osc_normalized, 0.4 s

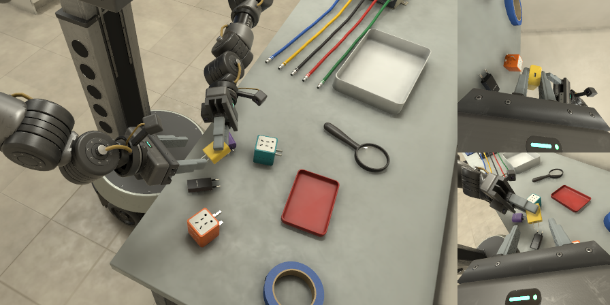R 460 -407 153, 42 75 -52, 88 -47 4, 59. L 496 -347 124, 42 -89 -16, -18 -26 95, 20. Camera 716 -795 740, -25 57 -78, 90 44 3

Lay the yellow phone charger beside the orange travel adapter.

[0.084, 0.137, -0.097, 0.014, 0.003, 0.014, -0.07, 0.000, 0.000, 0.000, 0.000, 0.000, 0.000, 0.99]
